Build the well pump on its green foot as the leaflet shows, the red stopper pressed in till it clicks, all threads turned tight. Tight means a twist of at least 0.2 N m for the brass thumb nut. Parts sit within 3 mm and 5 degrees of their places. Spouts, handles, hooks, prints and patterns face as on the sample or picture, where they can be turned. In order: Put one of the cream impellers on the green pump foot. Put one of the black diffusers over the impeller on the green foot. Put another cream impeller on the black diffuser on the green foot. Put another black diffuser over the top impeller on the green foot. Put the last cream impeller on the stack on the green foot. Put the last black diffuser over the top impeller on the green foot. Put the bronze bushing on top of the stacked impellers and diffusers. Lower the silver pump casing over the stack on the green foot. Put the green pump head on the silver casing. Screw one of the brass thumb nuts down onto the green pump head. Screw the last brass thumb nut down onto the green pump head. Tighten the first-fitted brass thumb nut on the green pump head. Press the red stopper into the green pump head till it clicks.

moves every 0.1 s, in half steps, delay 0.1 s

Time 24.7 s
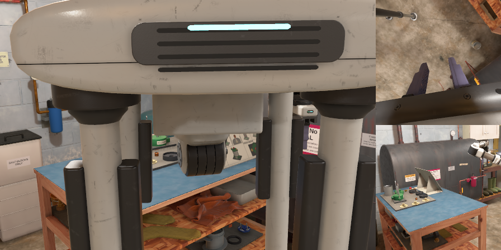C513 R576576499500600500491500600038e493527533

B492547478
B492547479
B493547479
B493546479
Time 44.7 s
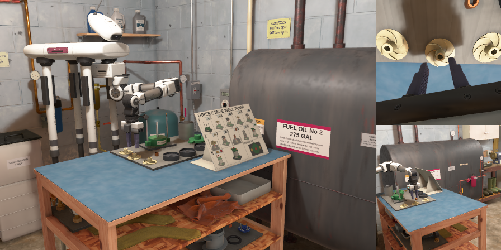C513 R429623666501600501582500443038e475553742

hold
hold
R502500501
hold
R502500501
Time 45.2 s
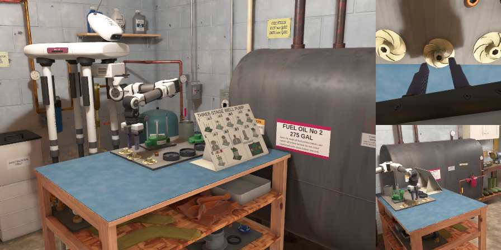C513 R429623666501600501582500443038e476553742

R502500501
hold
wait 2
R502512501
R503524500
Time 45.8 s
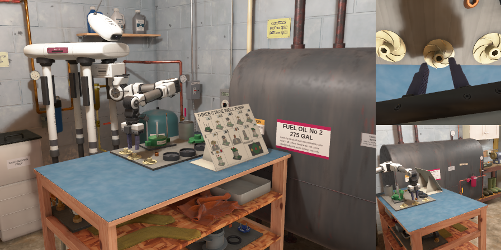C513 R429624666501600501582500443038e476554742

R503532500
R500536500
R500530500499500502500
R500520500
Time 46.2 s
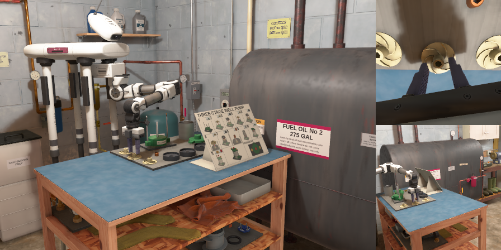C513 R430630666501600501582500443038e476557742

R500510500
hold
R500500500
hold
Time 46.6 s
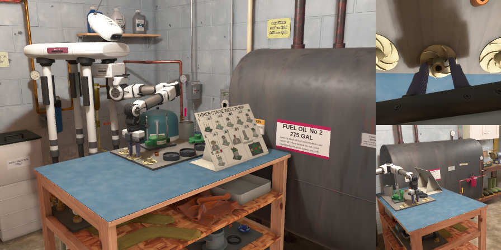C513 R430632666500600501582500443038e476558742

hold
hold
hold
R498500499
hold
hold
hold
R500500500500500500476
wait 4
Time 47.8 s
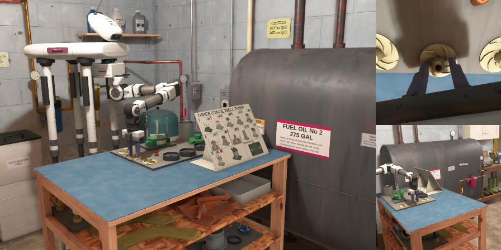C513 R430632666500600501582500443025e476558742

hold
hold
hold
R502492501
R502478504
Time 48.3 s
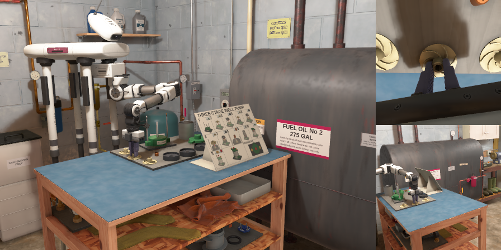C513 R430632666500600501582500443018e476558742

R506460509500502500500
R510442520500508500500
R516426535500518500500e511468541
R521414549500524500500e515466556
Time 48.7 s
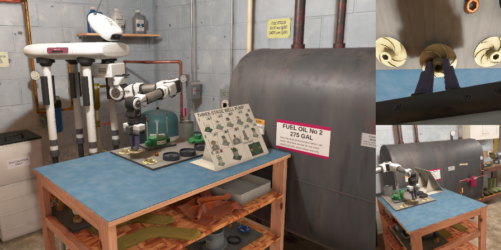C513 R432620670500600500578500437018e478552748

R527412558500530500500
R530412560503534500500
R530414563503536500500
R530414563502536501500
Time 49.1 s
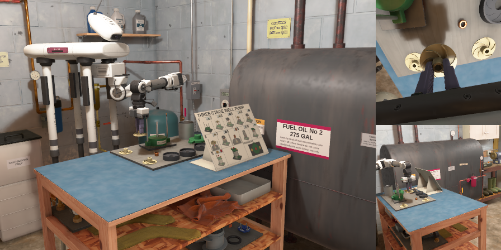C513 R438601683500600501561500421018e480544762

R530416566500538500500
R532418567500538500500
R536426572503538500500
R540438580503536500500
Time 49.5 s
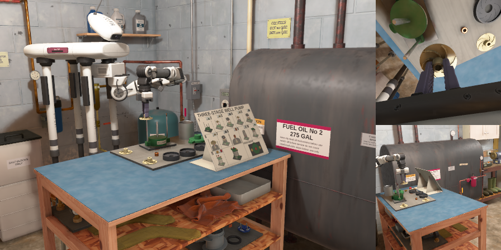C513 R445583697500600500536500407018e481540779

R542466587502534501500e488488599
R544500588502532501500e485498606
R534536574501530498500e482502594
R521564546500524500500e488516562
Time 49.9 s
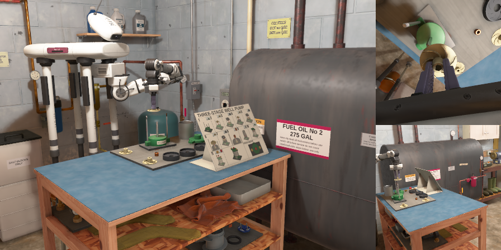C513 R454584716500600501511501401018e479540800

R510568520500516500500
R505552506500508500500
R502530501
hold
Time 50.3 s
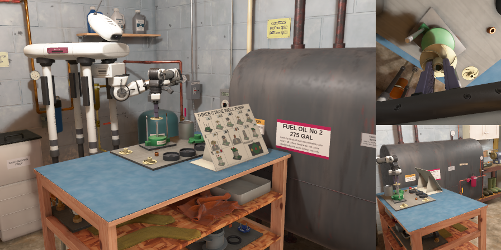C513 R455594718500600501505501400018e479544804

R500502500
R500500500
hold
R500504500
R499510502
